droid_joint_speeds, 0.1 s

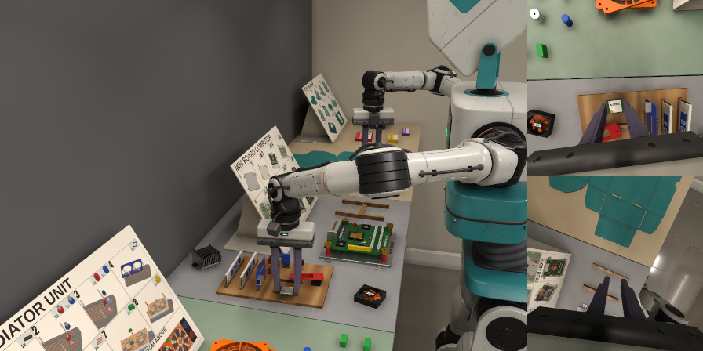R joints 98 71 -88 122 -83 96 128, 370 -310 168, 0 0 -100, -97 -23 0, 26. L joints 102 49 -122 92 98 -67 -43, 491 301 35, 0 0 -100, 99 12 0, 37. Torso joints 400. Base. Camera 193 1304 722, 31 -88 -36, -95 -32 -3

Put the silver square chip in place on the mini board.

[0.00, 0.00, 0.00, 0.00, 0.00, 0.00, 0.00, 0.80, -0.04, 0.01, 0.00, 0.01, -0.05, 0.07, 0.01, 0.71, 0.000, 0.000, 0.000, 0.00]
